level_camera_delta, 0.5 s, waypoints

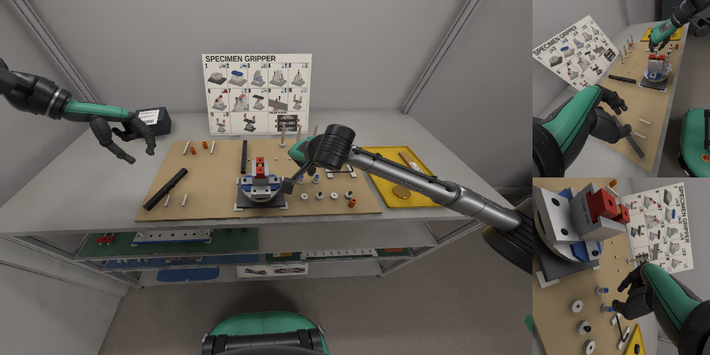R 121 374 369, 38 89 25, -56 0 83, 9, tips 15 30 124, 15 63 125, 6 44 74, -10 40 66, -22 39 60. L -294 274 318, 26 94 -23, -67 0 -74, 26, tips 15 -26 124, 24 -67 126, 6 -68 125, -10 -40 66, -21 -39 59. Base. Head -3 40. Camera 455, 1 75 67, 100 -1 0

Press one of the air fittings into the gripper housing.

R491516506504502495501t500500500i500501500m500500500r500500500l500501500 L501500500500500500499t500500500i500500500r500500500l500500500 B500500500
